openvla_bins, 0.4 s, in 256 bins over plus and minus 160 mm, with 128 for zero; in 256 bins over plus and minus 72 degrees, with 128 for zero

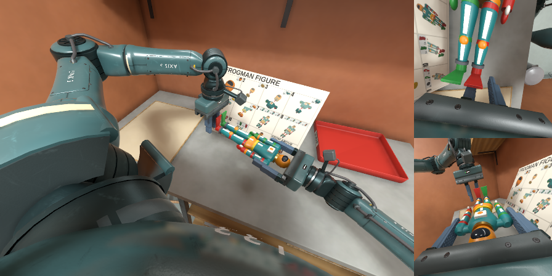R 181 42 491, -75 -50 43, 66 -53 54, 102. L 17 -38 548, 0 71 70, -65 54 -54, 23. Base. Head 47 44. Camera 526, 0 -72 -69

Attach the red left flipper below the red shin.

131 131 126 128 127 127 212 122 124 131 129 127 128 54 128 128 128 128 128
